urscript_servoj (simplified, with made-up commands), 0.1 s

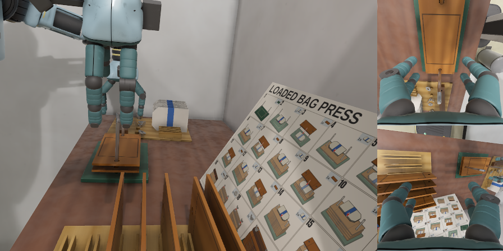R joints 94 69 -83 104 113 -88 -60, 449 -248 265, -4 38 -92, -10 92 38, 105, tips 19 -61 131, 19 60 131, -19 60 131, -19 -60 131. L joints 70 46 -75 118 -103 96 -105, 405 136 147, 1 0 -100, -100 -9 -1, 83, tips 19 49 131, 19 -51 131, -19 -51 131, -19 51 131. Torso joints 739. Base. Camera 517 -639 333, 10 96 -27, 99 -7 10
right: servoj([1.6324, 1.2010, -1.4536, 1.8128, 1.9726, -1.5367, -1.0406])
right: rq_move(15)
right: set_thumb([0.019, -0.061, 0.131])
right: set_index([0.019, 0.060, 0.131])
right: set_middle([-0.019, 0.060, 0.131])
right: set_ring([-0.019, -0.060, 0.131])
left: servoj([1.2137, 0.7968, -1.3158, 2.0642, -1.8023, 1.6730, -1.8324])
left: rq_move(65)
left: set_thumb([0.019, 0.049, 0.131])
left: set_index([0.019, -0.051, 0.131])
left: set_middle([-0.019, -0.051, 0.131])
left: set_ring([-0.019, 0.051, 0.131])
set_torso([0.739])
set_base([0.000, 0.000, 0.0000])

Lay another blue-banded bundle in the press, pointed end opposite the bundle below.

right: rq_move(12)
right: set_index([0.019, 0.061, 0.131])
right: set_middle([-0.019, 0.061, 0.131])
right: set_ring([-0.019, -0.061, 0.131])
left: servoj([1.2930, 0.8136, -1.2368, 2.0668, -1.6911, 1.7704, -1.7450])
left: rq_move(112)
left: set_thumb([0.019, 0.037, 0.131])
left: set_index([0.019, -0.039, 0.131])
left: set_middle([-0.019, -0.038, 0.131])
left: set_ring([-0.019, 0.039, 0.131])
set_base([0.000, 0.000, 0.0002])
